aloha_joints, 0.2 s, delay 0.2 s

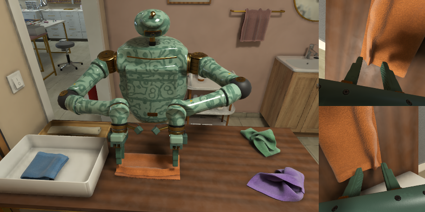R joints 79 28 -76 103 92 -111 16, 536 -100 58, 32 1 -95, 95 0 32, 40. L joints 98 33 -100 105 94 -90 14, 535 127 58, 33 0 -94, -94 -1 -33, 40. Torso joints 296. Base. Camera 1153 99 686, -86 -5 -51, -6 100 0
[1.713, 0.577, -1.743, 1.836, 1.642, -1.563, 0.239, 0.36, 1.381, 0.491, -1.326, 1.794, 1.609, -1.939, 0.276, 0.36, 0.296, 0.000, 0.000, 0.000]

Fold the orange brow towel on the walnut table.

[1.854, 0.621, -1.713, 1.710, 2.138, -1.752, 0.067, 0.45, 1.578, 0.477, -1.339, 1.652, 2.113, -2.111, 0.287, 0.45, 0.296, 0.000, 0.000, 0.000]
